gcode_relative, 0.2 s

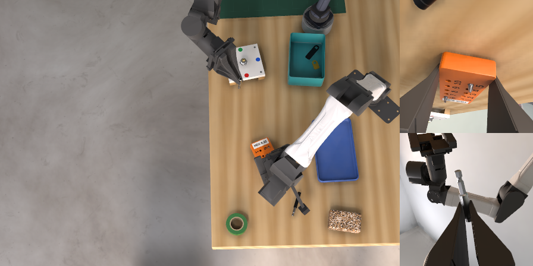R 395 48 200, -6 99 -16, -100 -6 -5, 9. L 467 297 21, -15 -47 -87, 95 -31 1, 59. Camera 866 568 1627, -19 -31 -93, -75 65 -7

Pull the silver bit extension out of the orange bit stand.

T1 G91 G1 X0.0 Y0.0 Z0.0 A0.0 B0.0 C0.0 S0.0
T2 G91 G1 X0.0 Y0.0 Z0.0 A0.0 B0.0 C0.0 S74.6
